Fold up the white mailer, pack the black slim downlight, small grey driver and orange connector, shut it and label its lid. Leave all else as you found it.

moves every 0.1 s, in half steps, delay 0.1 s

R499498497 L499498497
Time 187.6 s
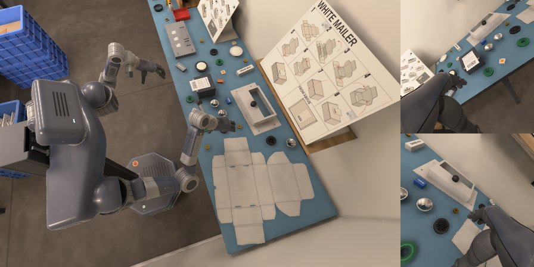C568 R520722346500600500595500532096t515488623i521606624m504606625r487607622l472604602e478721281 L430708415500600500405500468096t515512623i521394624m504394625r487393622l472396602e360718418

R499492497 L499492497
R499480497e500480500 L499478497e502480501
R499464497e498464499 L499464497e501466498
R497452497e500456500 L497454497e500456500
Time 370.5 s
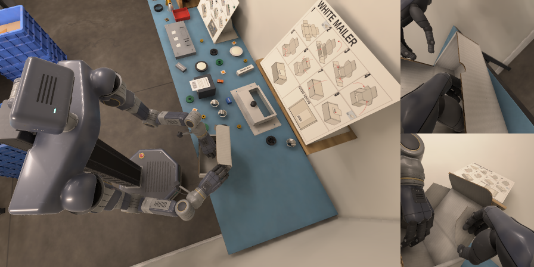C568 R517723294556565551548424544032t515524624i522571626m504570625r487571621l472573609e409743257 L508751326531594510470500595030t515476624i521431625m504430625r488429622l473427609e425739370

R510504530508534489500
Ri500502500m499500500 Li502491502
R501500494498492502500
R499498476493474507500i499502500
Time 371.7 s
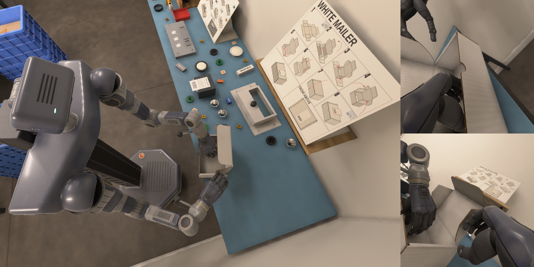C568 R514723279543570557541429557032t515524624i521570626m504570625r487571621l472573609e418741250 L507751327530595511470498595033t515476624i522426626m504430625r488429622l473427609e426739370

R493482443 L508488483500480500500i501496500
R495476443 L511494475498472500500i499505499
R495476445 L514498474498470500500i498508499
R498482457 L516500474498468500500
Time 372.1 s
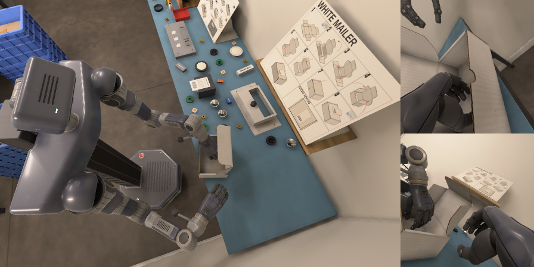C568 R513719268543570557541429557031t515524624i521570625m504570625r487571621l472573609e421739247 L510750323527595515456499590033t515476624i522425626m504430625r488429622l473427609e427738369

R498490482 L515500476498468500500
L515500476498470500500
R498500502 L513500476496470499500
L518502482498476502500
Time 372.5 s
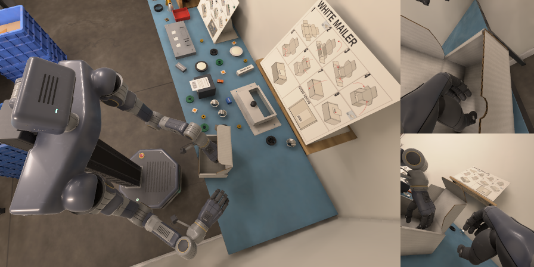C568 R513717263542570557542429557031t515524624i521570625m504570625r487571621l472573609e423738244 L513750317523595520436500577031t515476624i521430626m504430625r488429622l473427609e430737366

L529500492498488500500
L534500500
L536498503500500500500
L536498503l499500500
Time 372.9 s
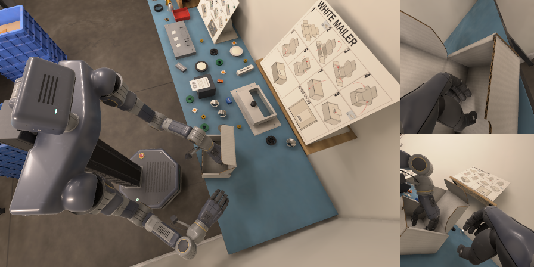C568 R513718263542570557542429557031t515524624i521570625m504570625r487571621l472573609e423738244 L520750315521596521430500571031t515476624i521430626m504430625r488429622l473427609e434735363

L536500501
L536500501
L536498501
L536498501
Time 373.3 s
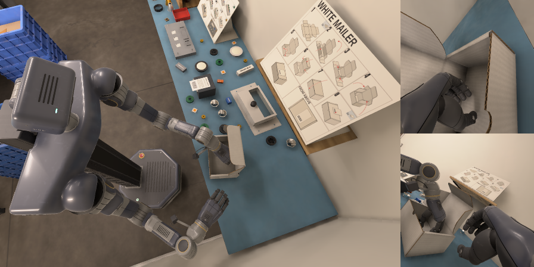C568 R513718263542570557542429557031t515524624i521570625m504570625r487571621l472573609e423738244 L528750315520596521430499571031t515476624i521430626m504430625r488429622l472428609e441731362

L536498503
L536498503
L536498501
L516492500
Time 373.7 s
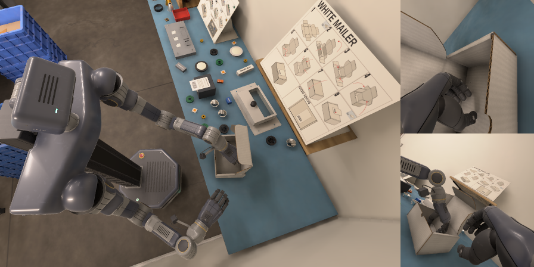C568 R513718263542570557542429557031t515524624i521570625m504570625r487571621l472573609e423738244 L537750315520596521430499571031t515476624i521430626m504430625r488429622l472428609e446727361

L482478502
L467474502
L480486501
hold
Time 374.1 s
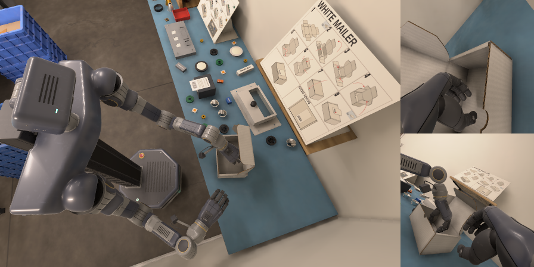C568 R513718263542570557542429557031t515524624i521570625m504570625r487571621l472573609e423738244 L534746315521596521430500571031t515476624i521430626m504430625r488429622l472427609e447727361

hold
hold
L498498502
hold
hold
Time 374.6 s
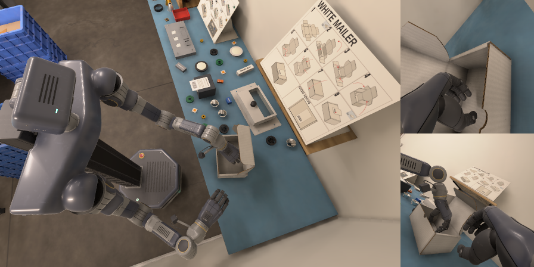C568 R513718263542570557542429557031t515524624i521570625m504570625r487571621l472573609e423738244 L534746315521596521430500571031t515476624i521430626m504430625r488429622l472427609e447727361

L498498502
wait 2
L480466528498492498500t500505500i500496499m500495500r500495500l500495500
L462434556496484497500r500496500l500496500
L454426571494480499500t500507500i500494500m500493500r500494500l500494500
L452436574494480499500m500496500
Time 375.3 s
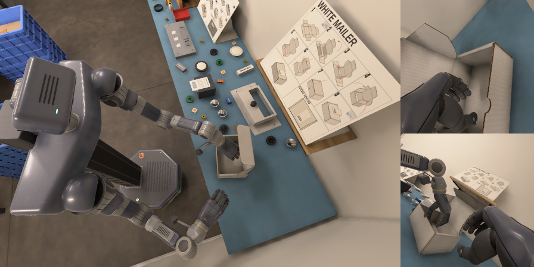C568 R513718263542570557542429557031t515524624i521570625m504570625r487571621l472573609e423738244 L531739321521596521426502567038t514480624i521427625m504427625r488426622l472424609e445729363

L453454583496478499500t501506500i500494500m500495500r500495500l500494500
L454474589496478499500t501503500i500496500l500497500
L463492596494478499500t500505500i500495500m500495500r500495500l500495500
L472506603494478499500l500497500
